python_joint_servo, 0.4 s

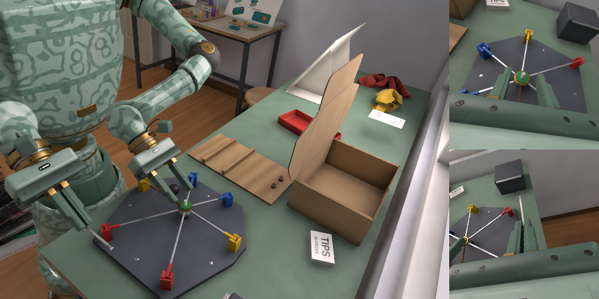R joints 53 63 -71 135 31 -84 -76, 495 -249 160, 82 0 -57, 0 -100 0, 3. L joints 74 7 -104 97 41 -105 -42, 524 -31 84, 82 -1 -57, 0 -100 1, 43. Torso joints 299. Base. Camera 863 -413 596, -42 68 -60, 81 58 9
right.servo_j([0.923, 1.103, -1.238, 2.353, 0.539, -1.474, -1.326])
right.gripper.move(0.003)
left.servo_j([1.292, 0.119, -1.818, 1.686, 0.720, -1.839, -0.742])
left.gripper.move(0.043)
torso.move(0.299)
base.move(0.000, 0.000, 0.000)

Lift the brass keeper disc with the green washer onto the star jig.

right.gripper.move(0.000)
left.servo_j([1.284, 0.100, -1.850, 1.597, 0.671, -1.748, -0.768])
